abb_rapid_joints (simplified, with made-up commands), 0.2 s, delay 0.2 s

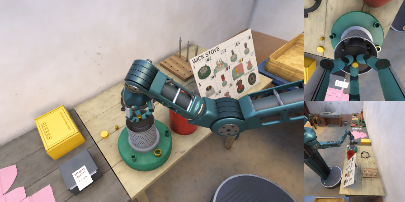R joints -53 57 74 -35 -102 -136, 478 417 216, 4 3 -100, -99 13 -3, 11, tips 0 -11 153, 12 7 153, -14 8 154. Torso joints 623. Base. Camera 88 551 707, 62 -30 -72, -52 -85 -9
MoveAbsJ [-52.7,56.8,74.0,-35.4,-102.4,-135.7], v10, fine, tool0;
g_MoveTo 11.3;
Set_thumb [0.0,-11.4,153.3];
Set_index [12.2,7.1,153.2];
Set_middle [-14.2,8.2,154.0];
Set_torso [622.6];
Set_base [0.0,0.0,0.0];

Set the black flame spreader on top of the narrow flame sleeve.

MoveAbsJ [-52.7,56.1,74.0,-35.3,-101.8,-135.2], v20, fine, tool0;
g_MoveTo 0.0;
Set_thumb [0.0,-9.7,152.5];
Set_index [4.0,2.1,149.0];
Set_middle [-4.4,2.3,149.1];
